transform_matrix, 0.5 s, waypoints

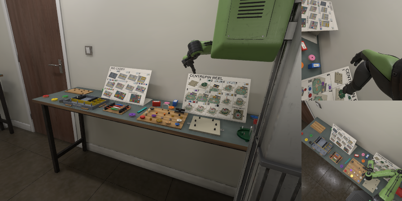R 310 -474 321, -16 -59 -79, 72 -62 32, 78, tips 15 1 124, 24 93 125, 6 93 125, -10 40 66. Base. Camera 55 603 455, 42 -85 -32, -89 -46 3
matrix: 0.675 0.720 -0.161 0.310 0.517 -0.618 -0.593 -0.474 -0.526 0.316 -0.789 0.321; gripper: 0.078; thumb: 0.015 0.001 0.124; index: 0.024 0.093 0.125; middle: 0.006 0.093 0.125; ring: -0.010 0.040 0.066
base: 0.000 0.000 0.000

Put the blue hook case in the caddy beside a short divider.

matrix: 0.777 0.623 -0.085 0.333 0.525 -0.718 -0.457 -0.454 -0.346 0.311 -0.885 0.307; thumb: 0.015 0.000 0.124; middle: 0.006 0.094 0.125
base: 0.000 0.000 0.001
